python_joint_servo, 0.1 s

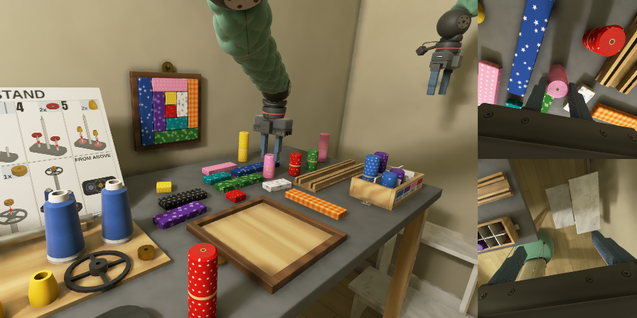R joints -40 126 2 127 89 -40 51, 545 -456 288, 0 0 -100, 0 -100 0, 110. L joints 66 26 -95 81 70 -72 -20, 808 58 73, 0 0 -100, -98 -19 0, 35. Torso joints 913. Base. Camera 232 692 317, 72 -63 -29, -65 -76 5
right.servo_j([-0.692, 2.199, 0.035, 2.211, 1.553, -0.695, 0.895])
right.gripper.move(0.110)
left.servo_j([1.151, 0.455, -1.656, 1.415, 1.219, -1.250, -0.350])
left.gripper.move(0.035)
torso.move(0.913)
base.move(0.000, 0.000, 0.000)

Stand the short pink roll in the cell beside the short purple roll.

left.servo_j([1.155, 0.458, -1.653, 1.422, 1.220, -1.255, -0.347])
left.gripper.move(0.025)
